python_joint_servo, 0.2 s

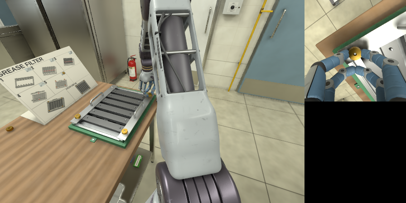R joints 38 39 93 1 47 -121, 766 -369 58, 0 1 -100, 13 99 1, 19, tips 18 -18 146, 18 18 146, -18 5 141, -18 -6 141. Torso joints 392. Base. Camera 277 126 535, 53 -58 -62, -74 -67 0
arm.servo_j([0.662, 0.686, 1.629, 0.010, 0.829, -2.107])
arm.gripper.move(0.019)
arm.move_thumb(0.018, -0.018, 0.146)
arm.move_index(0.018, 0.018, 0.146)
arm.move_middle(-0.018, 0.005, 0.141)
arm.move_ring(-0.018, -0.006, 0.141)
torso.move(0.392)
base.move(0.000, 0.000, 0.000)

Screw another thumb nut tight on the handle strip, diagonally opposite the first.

arm.servo_j([0.675, 0.689, 1.622, 0.005, 0.830, -1.558])
arm.gripper.move(0.004)
arm.move_thumb(0.018, -0.001, 0.140)
arm.move_index(0.018, -0.003, 0.138)
arm.move_middle(-0.018, -0.002, 0.139)
arm.move_ring(-0.018, 0.001, 0.139)
